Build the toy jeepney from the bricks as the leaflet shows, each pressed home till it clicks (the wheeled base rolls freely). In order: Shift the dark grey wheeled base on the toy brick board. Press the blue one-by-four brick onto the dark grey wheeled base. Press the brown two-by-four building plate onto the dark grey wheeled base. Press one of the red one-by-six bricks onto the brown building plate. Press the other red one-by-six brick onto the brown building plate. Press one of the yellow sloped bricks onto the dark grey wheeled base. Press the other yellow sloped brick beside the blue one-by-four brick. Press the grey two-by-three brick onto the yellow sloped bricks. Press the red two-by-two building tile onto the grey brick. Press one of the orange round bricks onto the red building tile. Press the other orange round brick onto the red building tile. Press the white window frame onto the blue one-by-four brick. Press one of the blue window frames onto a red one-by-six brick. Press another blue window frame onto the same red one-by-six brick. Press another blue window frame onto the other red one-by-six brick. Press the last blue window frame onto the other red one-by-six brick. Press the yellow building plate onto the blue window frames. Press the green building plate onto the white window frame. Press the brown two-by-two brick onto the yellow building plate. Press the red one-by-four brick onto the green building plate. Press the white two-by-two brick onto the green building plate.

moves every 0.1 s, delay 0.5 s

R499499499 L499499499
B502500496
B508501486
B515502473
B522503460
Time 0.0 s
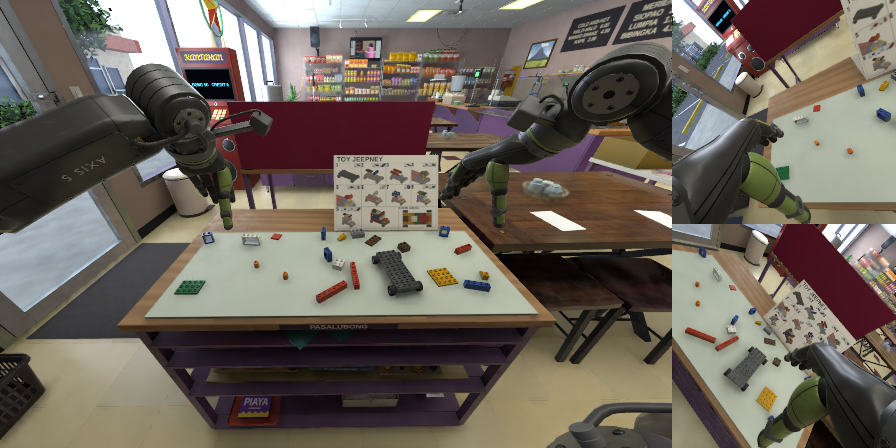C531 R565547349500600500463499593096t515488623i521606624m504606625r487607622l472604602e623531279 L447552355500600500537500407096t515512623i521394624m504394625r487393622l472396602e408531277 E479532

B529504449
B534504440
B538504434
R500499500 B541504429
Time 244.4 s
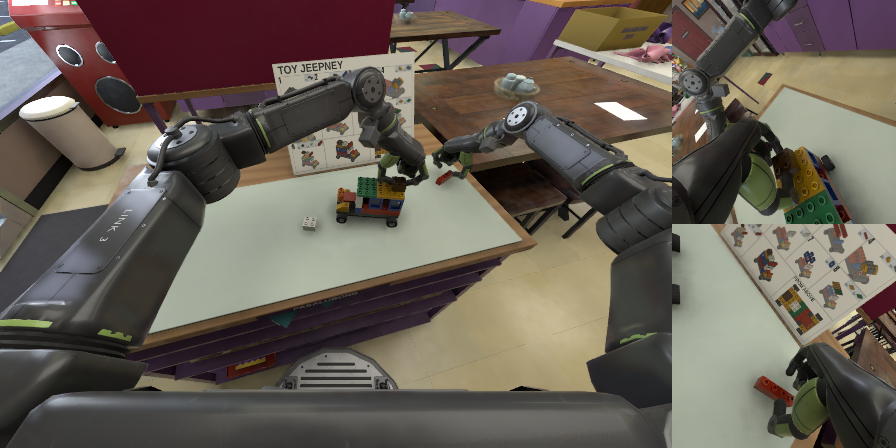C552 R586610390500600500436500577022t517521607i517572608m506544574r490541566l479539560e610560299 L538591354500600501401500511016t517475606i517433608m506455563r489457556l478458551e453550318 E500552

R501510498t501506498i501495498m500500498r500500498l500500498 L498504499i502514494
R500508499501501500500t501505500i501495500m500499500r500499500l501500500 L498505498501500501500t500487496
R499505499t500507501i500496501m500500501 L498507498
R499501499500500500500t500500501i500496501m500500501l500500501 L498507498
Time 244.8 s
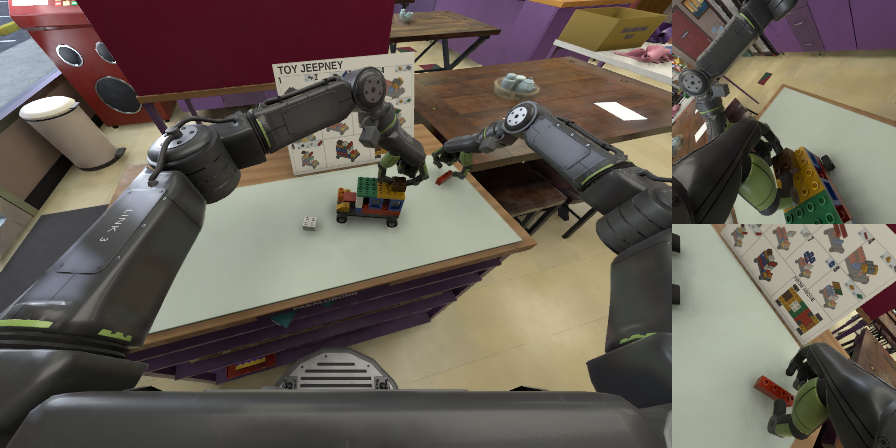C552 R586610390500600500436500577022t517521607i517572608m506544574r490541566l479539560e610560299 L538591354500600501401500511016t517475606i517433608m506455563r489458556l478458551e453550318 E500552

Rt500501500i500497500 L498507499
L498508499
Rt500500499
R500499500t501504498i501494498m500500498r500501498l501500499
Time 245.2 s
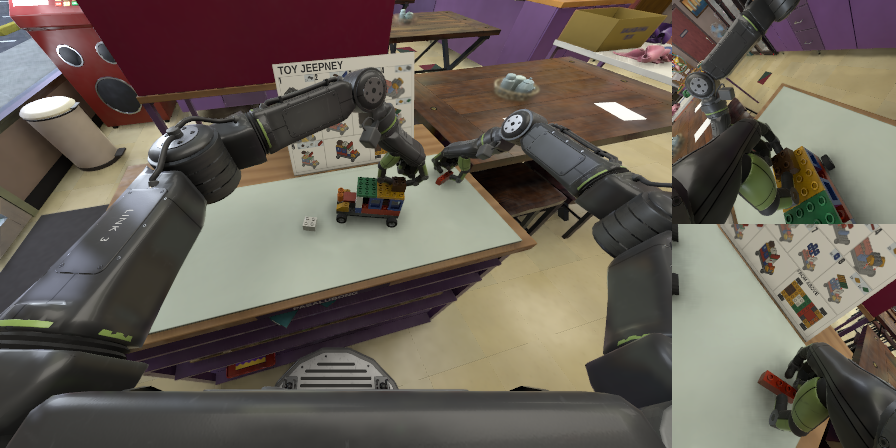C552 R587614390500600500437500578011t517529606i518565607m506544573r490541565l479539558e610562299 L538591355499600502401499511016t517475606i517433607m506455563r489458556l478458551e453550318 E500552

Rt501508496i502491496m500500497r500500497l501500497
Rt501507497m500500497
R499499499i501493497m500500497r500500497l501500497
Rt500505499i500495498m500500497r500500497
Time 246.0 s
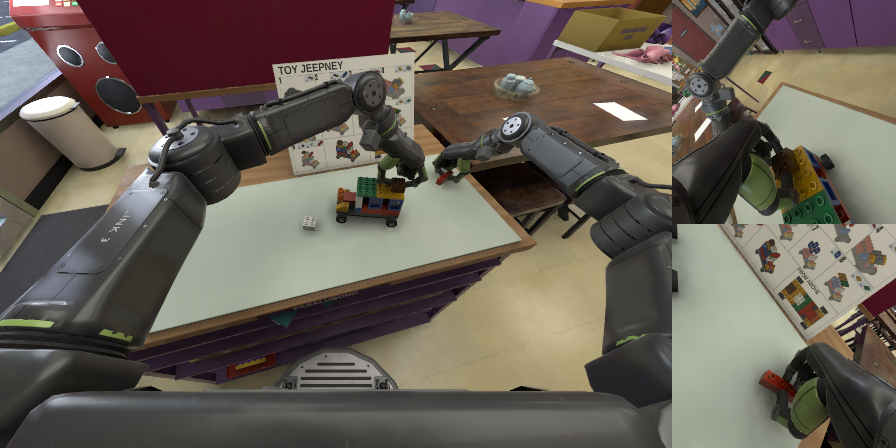C552 R587615390500600500437500578004t518533606i519559608m506543571r490540563l479539557e610562299 L538592355499600502401499510016t517475606i517432607m506455563r489457556l478458551e453551319 E500552

R499472499500498500500m500500497l500501498 L499493499t497510502i498489500m500501503r500501502l500501501
R499462498500495500500 L499484498t498509501m500501506r501503503l500500503
R492454495500492500500 L492476497500495500500t499505500i499494500r500502506l500501503
R480451490500489500500m500501499r500501499l500501499 L481474495500487500500t501501499m500500506r500501504l501502506e474481500
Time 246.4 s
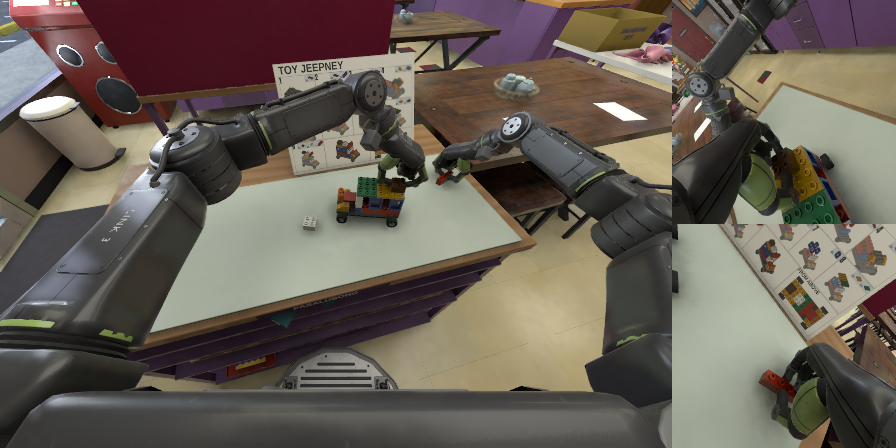C552 R587615390500600500437500578004t518533606i519559608m506544568r490540560l479539555e610562299 L538592355498600502401498511016t517475606i517432607m506455563r489457556l478458551e453551319 E500552

R465458484500487500500 L466481493500479500500t501500500m500500505r500500503e455479498
R451472478500485501500 L454494490500472500500m500501505r500500502l500500503
R445483474500484501500m500501499r499501499e500496501 L448502489500468499500r500500502l500500502
R444487473500484501500e497496504 L449505489499466499500r500500502
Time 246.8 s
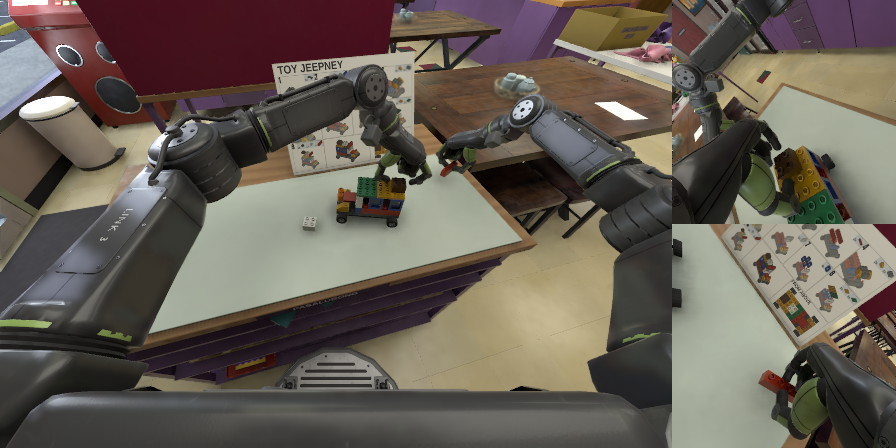C552 R586602390500600500434500575004t518533606i519559608m506544564r490541558l479540552e610556299 L538588354498600501401498510031t515485607i516422607m506456567r490460558l478459553e452548318 E500552

R444488473500484501500e493498507 L450506488499465499500r500500502
R444488474500483501500e489498509 L451506488500465500500r500500502l501500501
R443488474500483501500e485497512 L451508489500465500500r500500502
R444488474499485501500e482496514 L452511489499465500500
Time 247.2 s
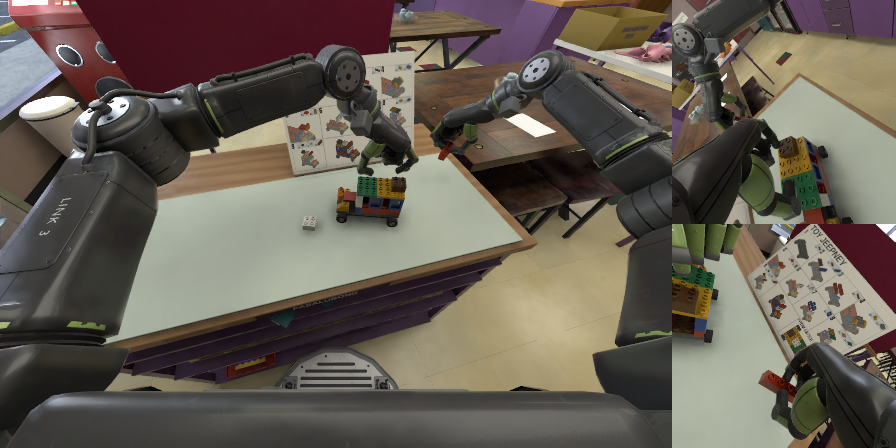C552 R569586382499600501419499559004t518533606i519559608m506545563r490541557l478541551e610551300 L522582351497600501403498475031t516485607i516421607m506456573r490460563l478460558e427539315 E500552

R446489475499486501500e480498515 L459520491499466500500
R449492477500488501500e480497514 L472533494500469500500e492514499
R460503481500490501500 L485541496500474500500e506524508
R475516487500493501500 L495539498500479501500e512521512
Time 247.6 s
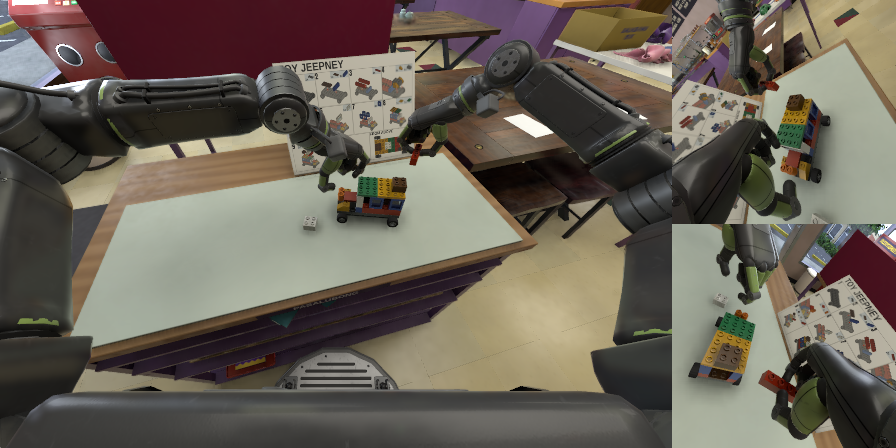C552 R548582372499600501408498540004t518533606i519559608m506545562r490542556l478541551e608550302 L503585347499600501425499434031t516485607i516421607m506457574r490460565l478461559e412534308 E500552

R487520493500495501500 L500530499500486501500e513515511
R496520497 L502523499500493500500e508514507
R500512499 L501513499e503509503
L500505498e501503501
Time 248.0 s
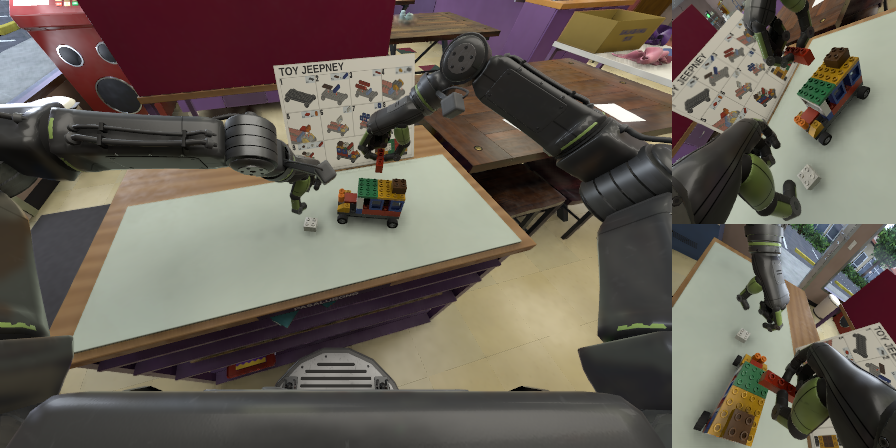C552 R522578360498600500402498517004t518533606i519560608m506545562r490542556l478541551e598549309 L485597343500600500471500404031t516485607i516421607m506457574r490460566l479461560e404538304 E500552

R500500499
L500499499
R500499499
hold
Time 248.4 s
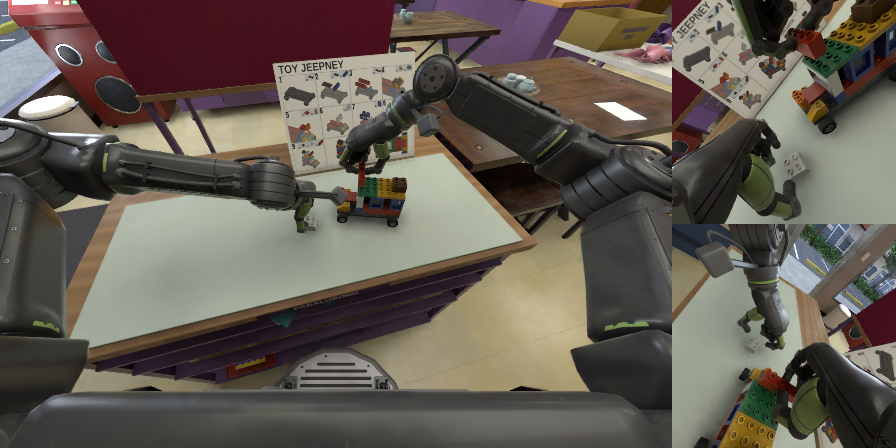C552 R517586358497600499401497511004t518533606i519560608m506545562r490542556l478541551e596552309 L484609343500600500488500401031t516485607i516421607m506457574r490460566l479461560e407543307 E500552

hold
hold
L501499499
hold
hold
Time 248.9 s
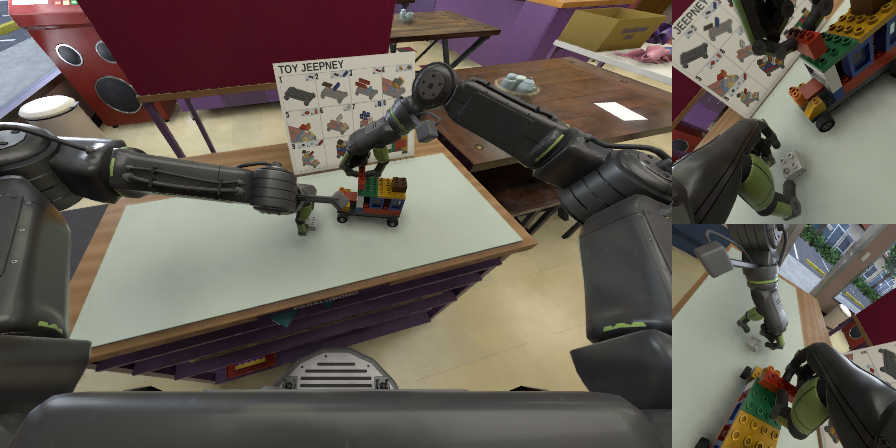C552 R517587358497600499401497511004t518533606i519560608m506545562r490542556l478541551e597553309 L485610343500600500488500401031t516485607i516421607m506457574r490460566l479461560e407544307 E500552

hold
R500501498501501501500
R501503498501502502500
R501503498
R501503499
R500503499
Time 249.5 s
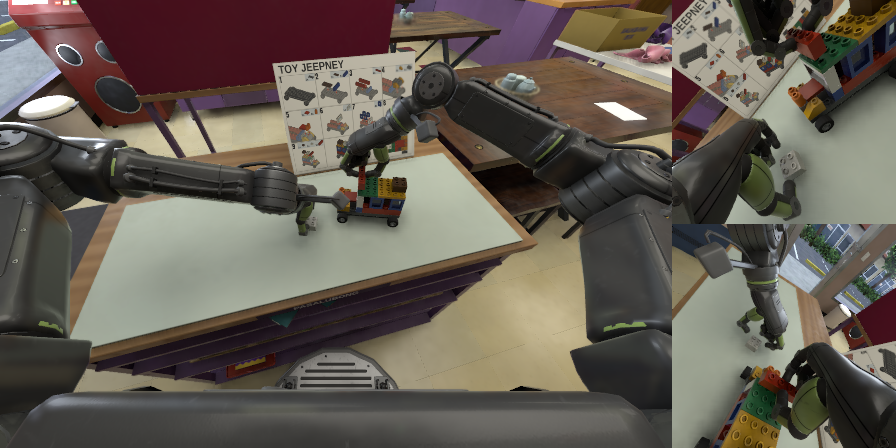C552 R517587358497600499401497511004t518533606i519560608m506545562r490542556l478541551e597553309 L485610343500600500488500401031t516485607i516421607m506457574r490460566l479461560e408544307 E500552

R500503499
R500501499501500500500
hold
hold
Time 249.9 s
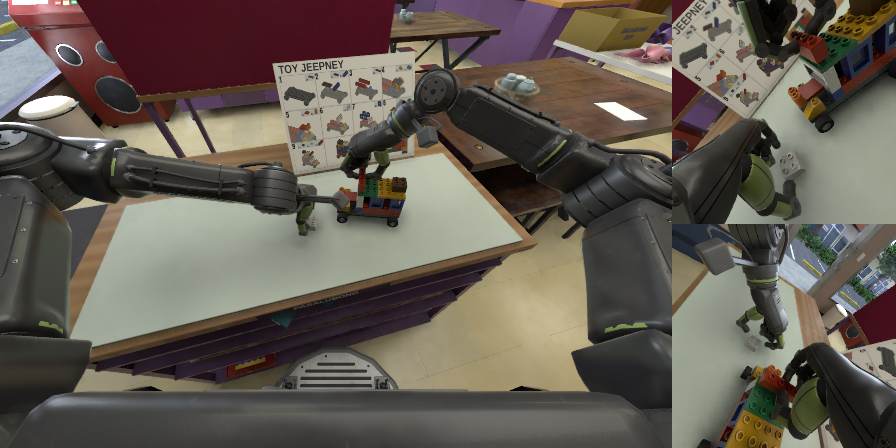C552 R517589357495600500401495513004t518533606i519560608m506545562r490542556l478541551e598554308 L485610343500600500488500401031t516485607i516421607m506457574r490460566l479461560e408544307 E500552

R500501499t501508496i501490495m500500501r500501500 L500505501t501490499i501510500
R500502499t501511495i502488493 L501510502t500497500i500504500r500500499l500500499
R500504499 L501511501t500499499i500503500r500499500l500501500
R501505499499500499500t502512495i503487493 L501508500t500498499i500504500l500501500
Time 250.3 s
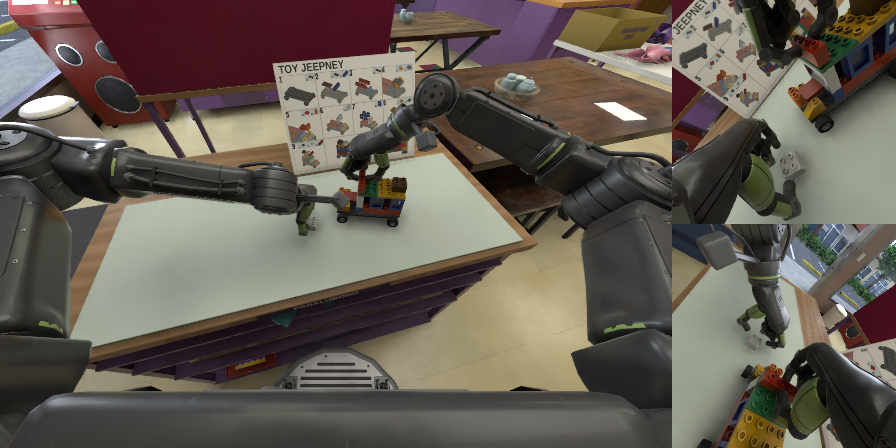C552 R518590357495600501401495513004t518533606i519560608m506545562r490542556l478541551e599555308 L485610343500600500488500401031t516485607i516421607m506457574r490460566l479461560e408544307 E500552

R501507498m500500499 L500505499r500500501l500500501
R501508498 Ll500499500
R501508497 Lt501497500
R501508497 L500499499i500503499r500500499l500500499
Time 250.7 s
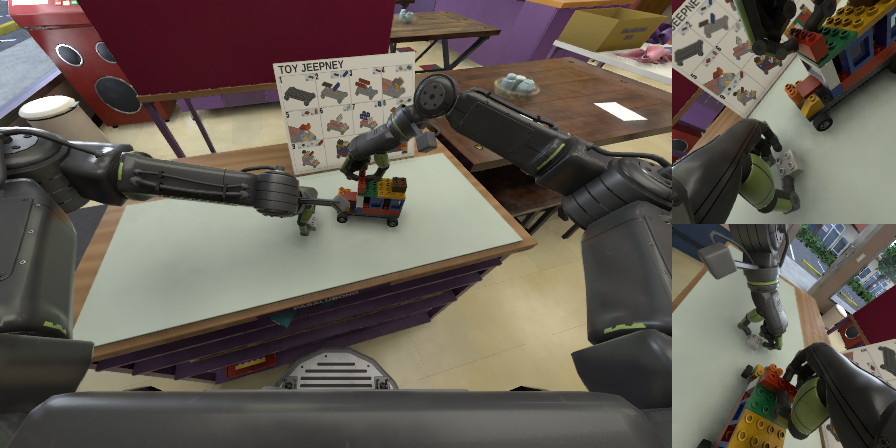C552 R517590358495600501401495513004t518533606i519559608m506545563r490543556l478541551e599556308 L485614344500600500488500401024t516480607i516426607m506457574r490460565l479461559e408546308 E500552

Lt500493498i501508497m500500497r500500497l501500497
Lt501490497i502511496
Lt500492497i501508497m500500497r500500497
Lt500492498i501508498m500500497r500500497l501500497
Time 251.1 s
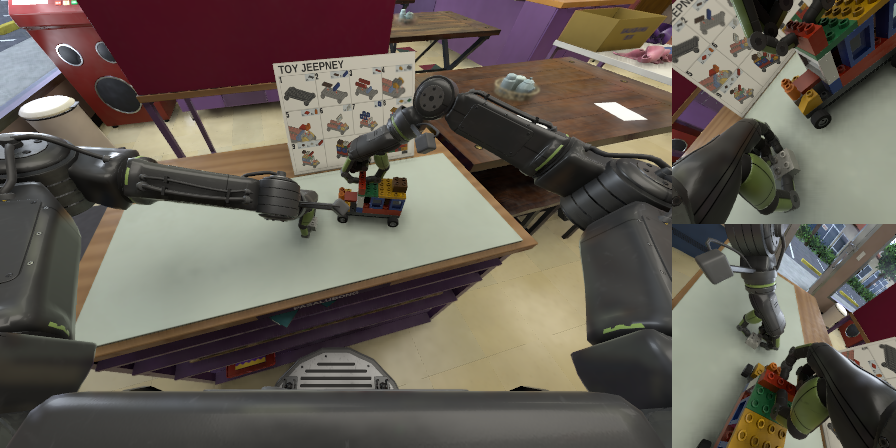C552 R518591358495600501401495514004t519533606i524559608m506545562r490543556l478541551e599556308 L485615344500600500488500401018t517477606i517431607m506457574r490460566l478461560e408547308 E500552

Rt501509496 Lt500495498i501506498m500500497
R499505497t500503499i498496498 Lm500500497r500500497
R499502497t500499500i500501500 L500497500m500500497r500500497l500500498
R499501497t500496500i501503500 L500489500m500500497l500500498
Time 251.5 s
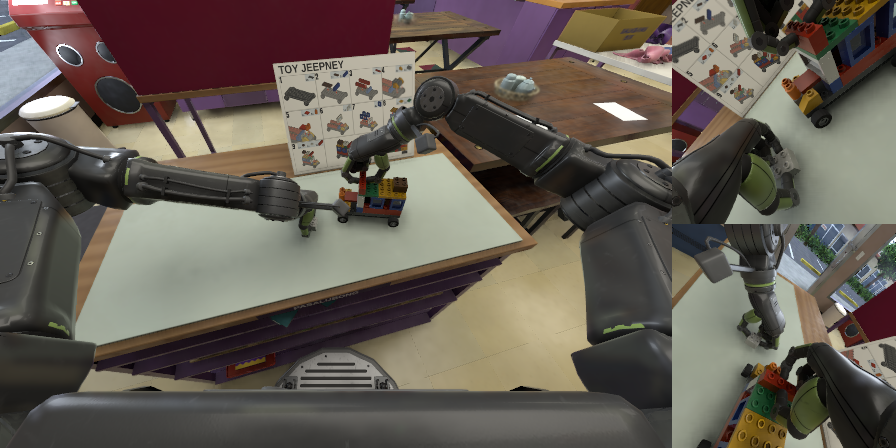C552 R518591358495600501401495514004t519533606i524559608m506545562r490543556l478541551e599556308 L485615344500600500488500401016t517475606i517433607m506457571r490460564l479461557e408547308 E500552

R499498498t500494501i502505500 L500478499m500500497r500499497l500500498
R499489498t499492499i499512500m500499505r500499502l500499501 L500466499500499500500e499479497
R503478499t498493500i495509500m500498507r500498506l501498505 L500455499m500499498l500499499e498472495
R519477502500501499500t498496500m500499508r500499504l500499504 L504445500e502469495
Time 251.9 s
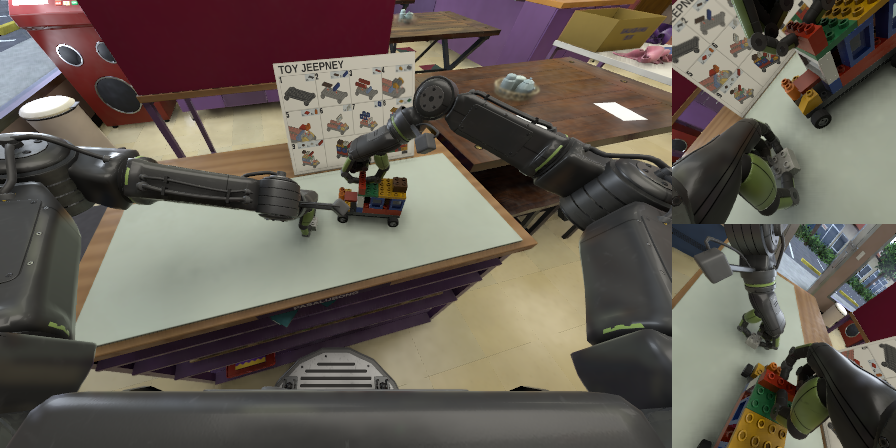C552 R518591358495600500401495514004t519533606i523559608m506545562r490543556l478541551e599556308 L485615344500600500488500401015t517475606i517432608m506457568r490460560l479461555e408547308 E500552

R537482506i496501500m500500506r500499503l500499503 L512442502m500499498r499499499l500499499e510470498
R552490509500501499500i497500500m500500505r500500502l500500502 L531452508499500500500e529475508
R562497511500501498500 L549466512e548481516
R564500512r500500502l501500502 L559477515499499500500r500498499l500499499e558487518
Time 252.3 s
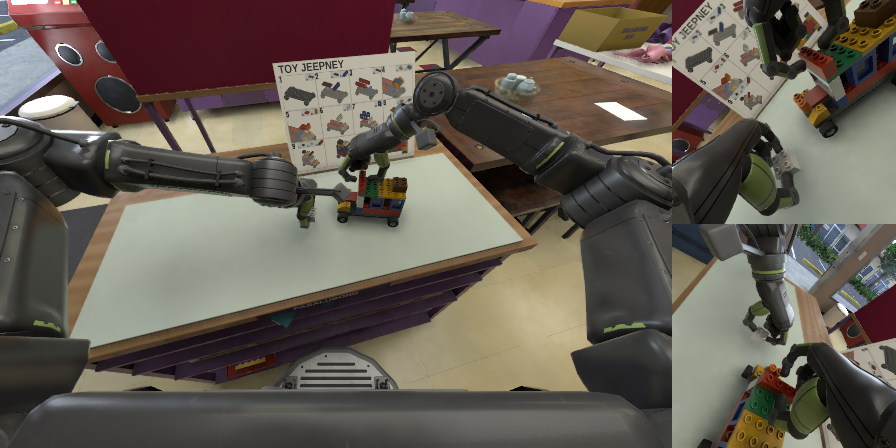C552 R518587357496600500401496513017t518525605i523570608m506544567r490541559l478540553e598554308 L485601344500600500489500401015t517475606i517432608m506456564r490459557l479460552e408539306 E500552

R559501510500501499500r500500502 L560484515e561493515
R546507507500501498500r500500502l500500502 L558492514e560498511
R532514504r500500502l500500502 L550500512e553503507
R515517502 L531515508
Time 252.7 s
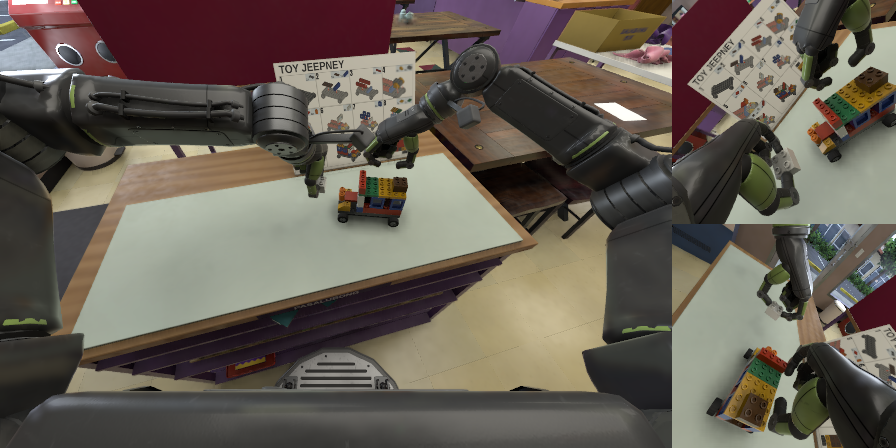C552 R536582361498600500401498515019t517523606i518571608m506544573r490541562l478539556e605552305 L495582347500600499489499401016t517475606i517432608m506455563r490459557l478459551e414529307 E500552

R503516500 L513527504
R498509500r500499501 L502527501
L499520499
L499510499
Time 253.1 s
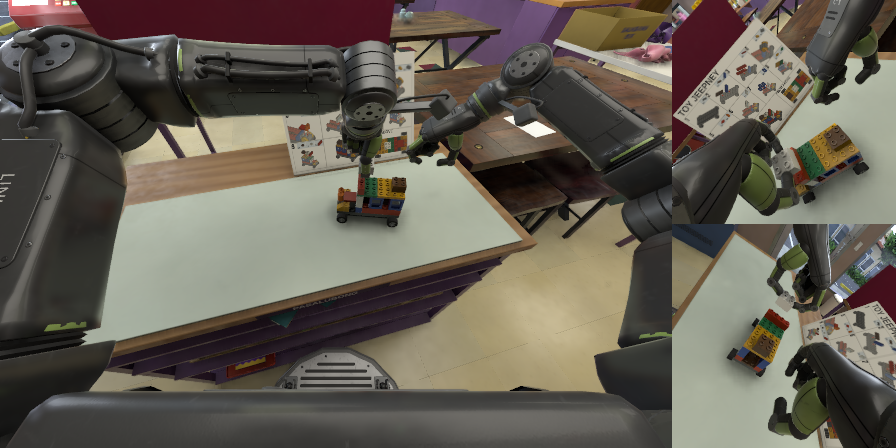C552 R559585365499600500401499516019t517523606i517571608m506543574r490541564l478539558e611553299 L520577353499600498490498401016t517475606i517432608m506455562r490457556l478458551e439525314 E500552

L499503499500500500500
L499499499
R499499499
hold
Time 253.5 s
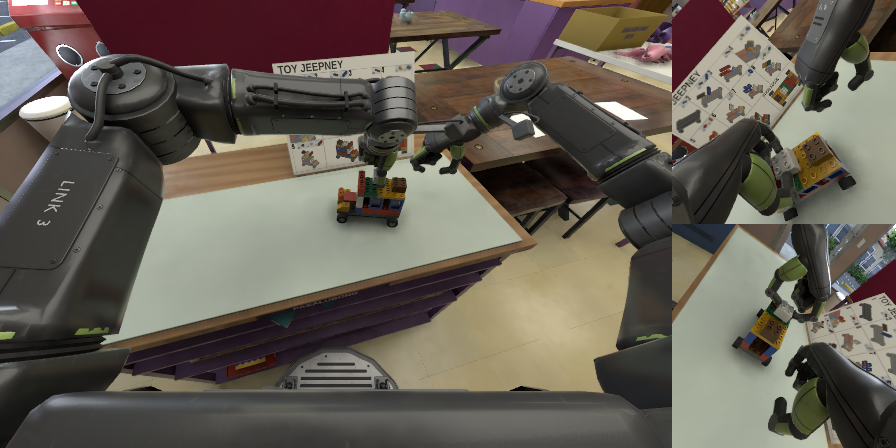C552 R561591366500600500401500516019t517523606i517571608m506543574r490540566l478539559e612555297 L527588355500600498490498401016t517475606i517432608m506455562r490457556l478458551e448532316 E500552

hold
R498499499
L498498499
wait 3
R499498498 L499502499501501500500
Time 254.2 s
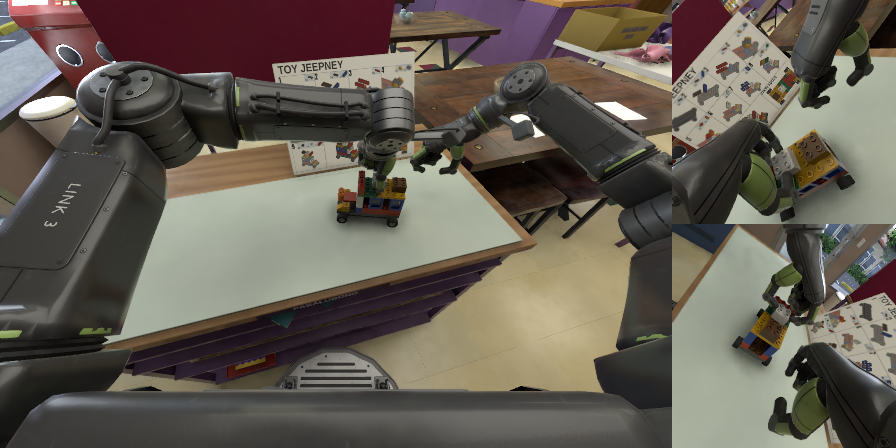C552 R561591366500600500401500516019t517523606i517571608m506543574r490540566l478539559e612555297 L526589355500600498490498401016t517475606i517432608m506455562r490457556l478458551e448533316 E500552

L499504499502502499500
L498504499502501499500
L498502499
L499501499
hold
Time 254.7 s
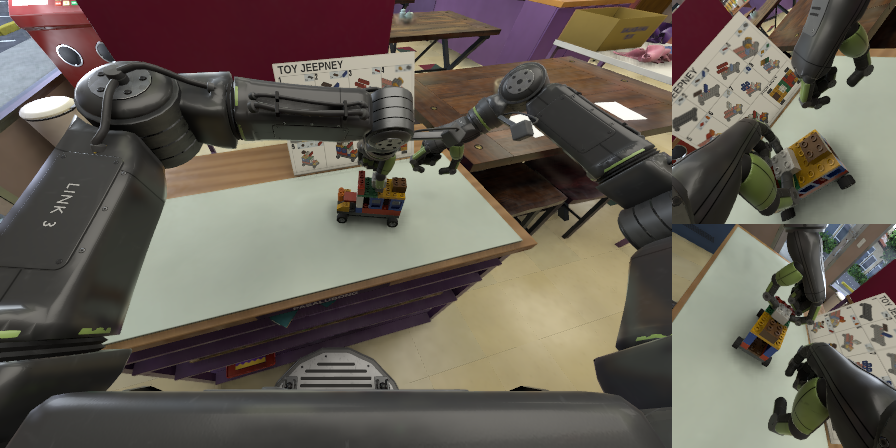C552 R561591366500600500401500516019t517523606i517571608m506543574r490540566l478539559e612556297 L526589355500600498490498401016t517475606i517432608m506455562r490457556l478458551e448533316 E500552

hold
hold
hold
L499502499t500494498i502508497m500500501l500500501
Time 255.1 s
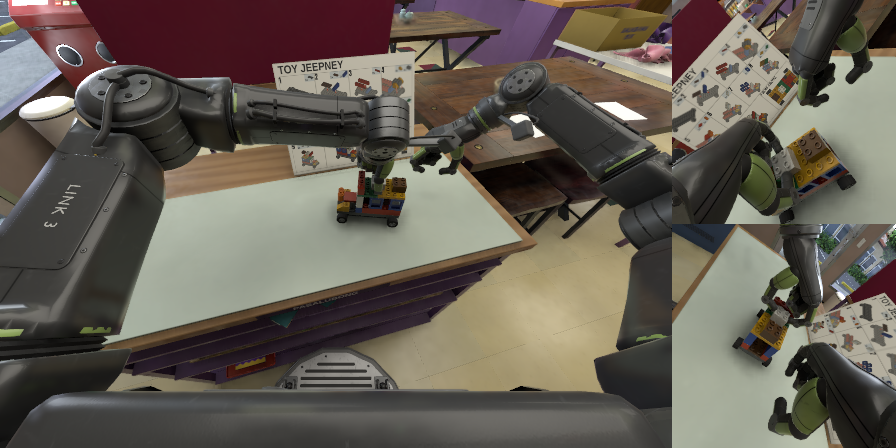C552 R561591366500600500401500516019t517523606i517571608m506543574r490540566l478539559e612555297 L526590355501600500489501401016t517475606i517432608m506455562r490457556l478458551e447533317 E500552

L499504499499500501500t500490497i502512495
L499505499t500489496i502513494
R499499500 L499507499
L498508499i502513495l501500500
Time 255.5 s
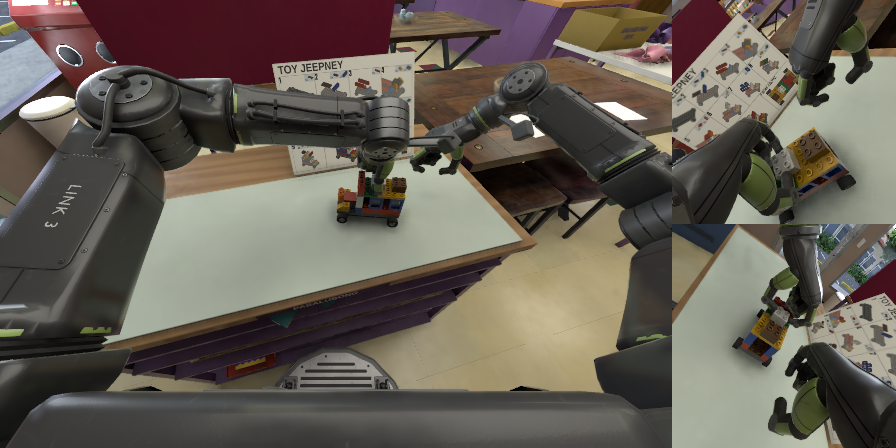C552 R561591366500600500401500516019t517523606i517571608m506543574r490540566l478539559e612555297 L526591355500600500488500401016t517475606i517432608m506455562r490457556l478458551e447533317 E500552

L497509499
hold
hold
hold
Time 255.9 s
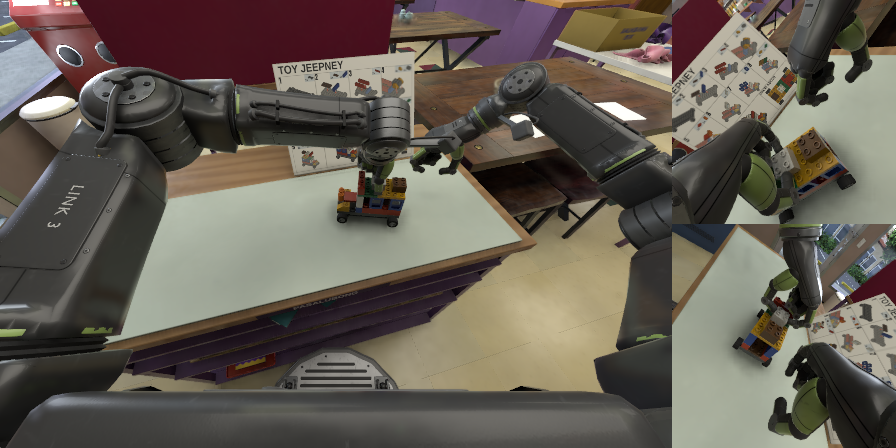C552 R561591366500600500401500516019t517523606i517571608m506543574r490540566l478539559e612556298 L526591356500600500488500401016t517475606i517432607m506455563r490457556l478458551e448534317 E500552

R499493500 L499504499t500493498i501509497
R499486499 L500501499t500498500i500502500
R499482499 L500500499t500502500i500499500e503497499
R501479499 L499498499t500504501i500496500
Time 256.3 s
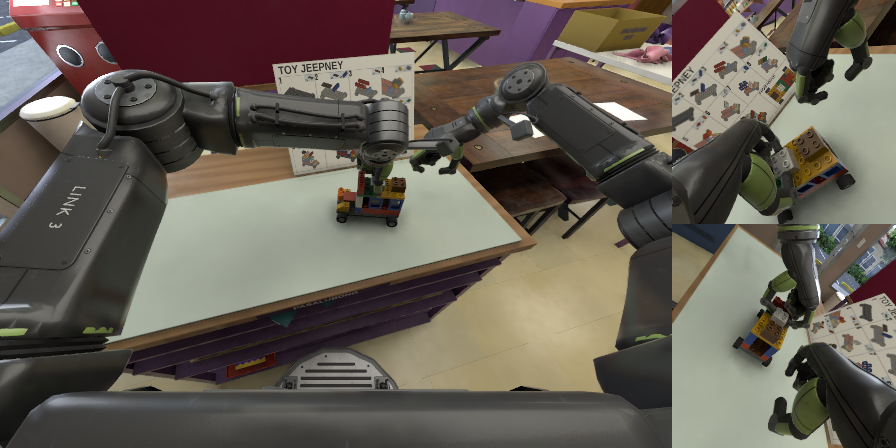C552 R561591366500600500401500516019t517523606i517571608m506543574r490540566l478539559e612556298 L526592356500600500488500401016t517475606i517432607m506455563r490457556l478458551e447535317 E500552

R508474497 L498492499
R517472494 L499486499t500502500
R530475490e510486490 L499481499500500500500m500501504r500502503l500502502
R538480489e512489487 L498479498m500500506r500503504l501503503
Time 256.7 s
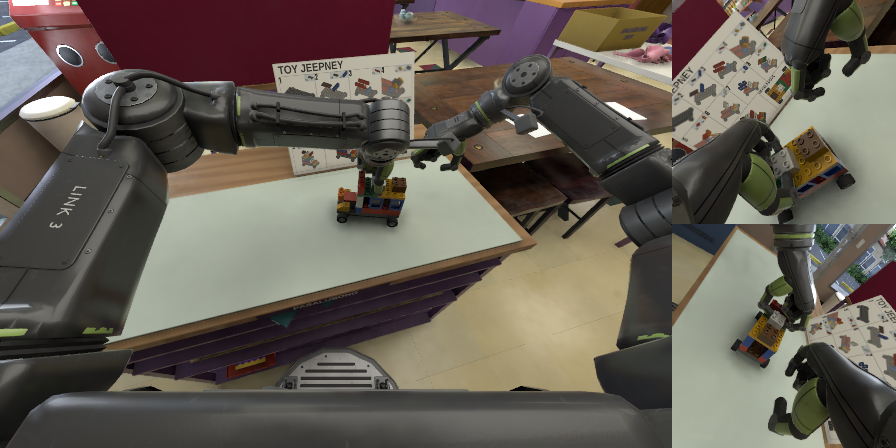C552 R561586366500600500401500516019t517523606i517571608m506543574r490540566l478539559e612554298 L526591356500600500488499401016t517475606i517432607m506455563r490457556l478458551e448534317 E500552

R536484490 L491474497i499499500m500500506r500502506l500502505
R529488491 L481471495t499500500m500500506
R520489493 L468473492m500501505l500500502
R514493495 L460480489r500500502l501500502e463487492
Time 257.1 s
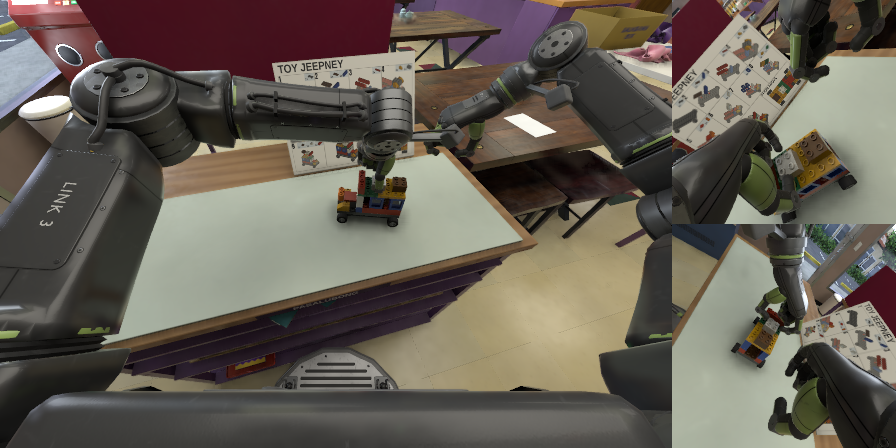C552 R567577364500600501401500516019t517523606i517571608m506543574r490540566l478539559e613550297 L526588355500600499489499401022t517478606i517428607m506455563r490457556l478458551e448532316 E500552

R507496497 L462484489m500500502r500500502
L468487491r500500502l501500502
L477491493r500500502l500500502
L484494495r500500502
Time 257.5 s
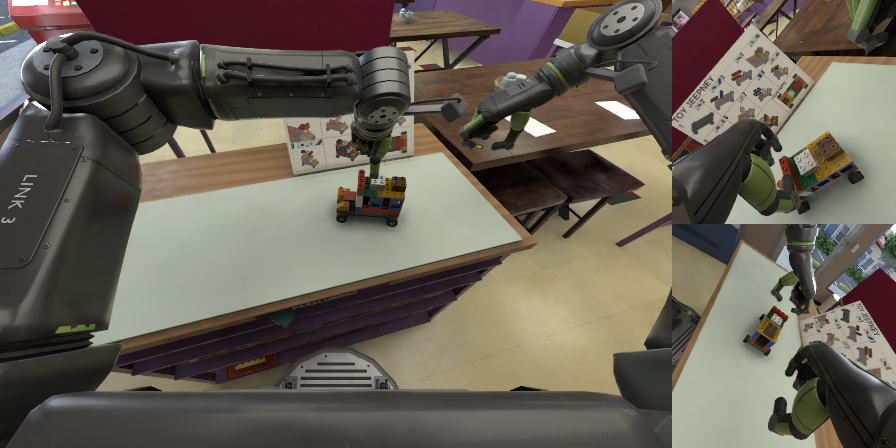C552 R582570360499600501401499516019t517523606i517571608m506543574r490540566l478539559e617547291 L518575353500600499489499401021t517478606i517427607m506456572r490459562l478461556e439525314 E500552

L491496497
hold
hold
hold
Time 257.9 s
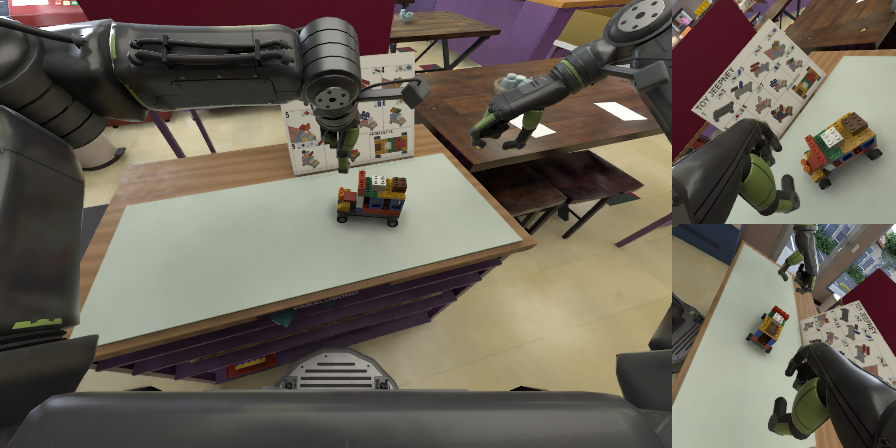C552 R585570360500600501401500516019t517523606i517571608m506543574r490540566l478539560e619546291 L505570350500600500488500401021t516478606i517427607m506456574r490459565l479461559e426523310 E500552

hold
hold
hold
hold
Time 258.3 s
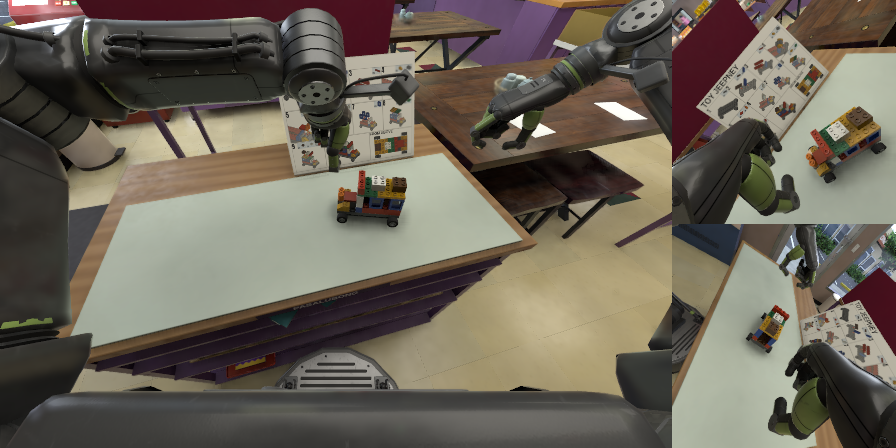C552 R585570360500600501401500516019t517523606i517571608m506543574r490540566l478539559e618547291 L503569349500600499488499401021t516478606i517427607m506456574r490459566l478461559e424523309 E500552

hold
hold
hold
hold
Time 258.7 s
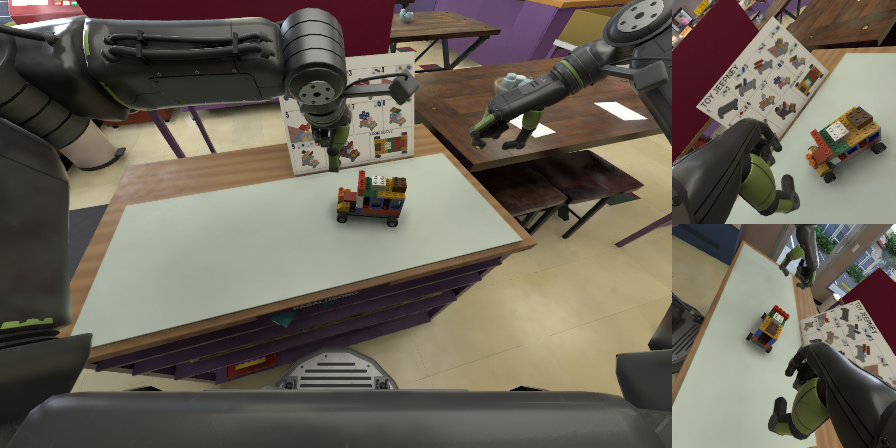C552 R585570360500600501401500516019t517523606i517571608m506543574r490540566l478539560e618547291 L502569349499600499489499401021t516478606i517427607m506456574r490459566l478461559e424523309 E500552

hold
hold
hold
hold
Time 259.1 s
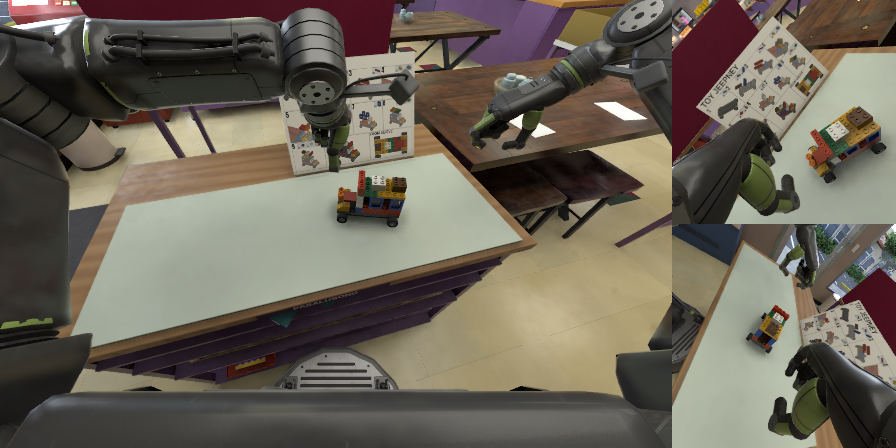C552 R585570360500600501401500516019t517523606i517571608m506543574r490540566l478539560e618547291 L503569349499600499489499401021t516478606i517427607m506456574r490459566l478461559e424523309 E500552

done
